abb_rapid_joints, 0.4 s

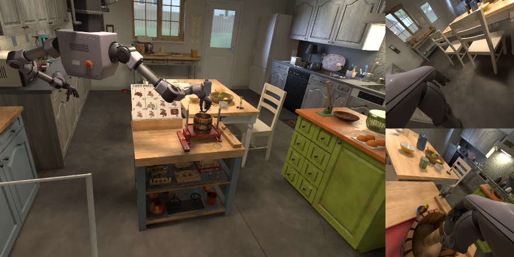R joints -1 52 83 35 -51 31, 462 -645 992, 0 0 -100, 87 -49 0, 32, tips 15 23 124, 22 69 125, 5 70 125, -12 43 56, -28 40 51. L joints -48 67 111 12 -24 56, 331 482 951, 0 0 -100, -100 0 0, 96, tips 15 12 123, 26 -105 124, 5 -106 125, -16 -106 122, -40 -102 103. Torso joints 604. Base. Camera -1244 -961 1653, 88 20 -43, 26 -96 7
T_ROB_R: MoveAbsJ [-1.5,52.4,83.3,34.5,-51.4,31.2], vmax, fine, tool0;
T_ROB_R: g_MoveTo 31.6;
T_ROB_R: Set_thumb [14.6,23.0,124.1];
T_ROB_R: Set_index [22.4,68.9,125.2];
T_ROB_R: Set_middle [5.0,70.2,125.2];
T_ROB_R: Set_ring [-11.8,42.6,55.8];
T_ROB_R: Set_little [-27.7,39.9,50.7];
T_ROB_L: MoveAbsJ [-48.0,67.2,111.3,11.6,-23.6,56.4], vmax, fine, tool0;
T_ROB_L: g_MoveTo 96.0;
T_ROB_L: Set_thumb [15.0,12.0,123.1];
T_ROB_L: Set_index [25.9,-105.4,124.4];
T_ROB_L: Set_middle [5.0,-106.2,125.3];
T_ROB_L: Set_ring [-16.1,-106.3,121.7];
T_ROB_L: Set_little [-39.7,-102.0,103.2];
Set_torso [604.0];
Set_base [0.0,0.0,0.0];

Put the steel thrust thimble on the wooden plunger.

T_ROB_R: MoveAbsJ [-1.3,51.1,82.3,33.6,-50.6,30.5], vmax, fine, tool0;
T_ROB_R: g_MoveTo 16.9;
T_ROB_R: Set_thumb [17.5,50.6,115.1];
T_ROB_R: Set_index [21.5,55.8,121.8];
T_ROB_R: Set_middle [5.0,56.0,119.9];
T_ROB_R: Set_ring [-11.5,41.9,56.2];
T_ROB_R: Set_little [-27.4,39.8,50.9];
T_ROB_L: MoveAbsJ [-48.0,67.2,111.3,11.7,-23.6,56.4], vmax, fine, tool0;
Set_base [0.0,0.1,0.0];
